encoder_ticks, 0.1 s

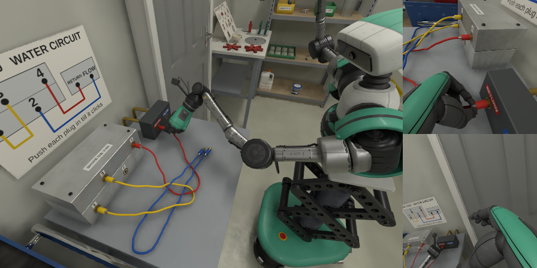R joints 96 65 -18 103 -82 84 -112, 442 -248 472, 24 82 -52, 97 -16 18, 96, tips 15 -12 123, 21 106 124, 4 106 125, -13 107 122, -28 104 102. L joints 77 13 -48 63 4 -101 137, 731 203 47, 64 -2 -77, 14 -98 14, 0, tips 14 -39 124, 16 -57 125, 6 -44 68, -10 -40 60, -21 -40 54. Torso joints 190. Base. Camera 326 718 603, 31 -66 -68, -91 -41 -1
3137,2784,1848,3220,1116,3007,772,96,15,-12,123,21,106,124,4,106,125,-13,107,122,-28,104,102,2920,2193,1502,2764,2090,900,3602,0,14,-39,124,16,-57,125,6,-44,68,-10,-40,60,-21,-40,54,190,0,0,2048

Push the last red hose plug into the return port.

3137,2780,1844,3215,1113,3005,769,96,15,-12,123,21,106,124,4,106,125,-13,107,122,-28,104,102,2927,2184,1502,2737,2087,921,3602,0,19,-64,112,22,-28,111,6,-44,65,-10,-41,58,-21,-40,53,190,0,0,2048
